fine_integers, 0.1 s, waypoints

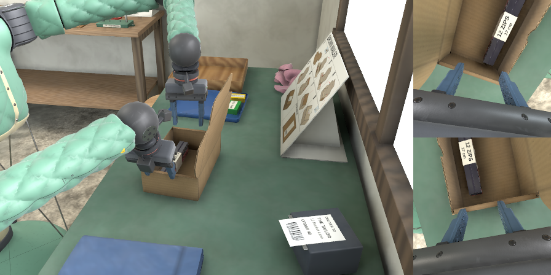R 733 -128 79, 1 45 -89, 100 -1 0, 54. L 742 84 115, 2 -2 -100, -99 -14 -1, 64. Base. Camera 1055 -878 650, -22 83 -51, 97 25 -1
73267,-12810,7941,-19703,-19592,-4702,5416,74227,8350,11521,23644,-20624,421,6397,0,0,0

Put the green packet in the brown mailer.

73245,-12652,7012,-19991,-19521,-4602,5424,75594,14617,11422,24258,-19862,566,7599,0,7,-8
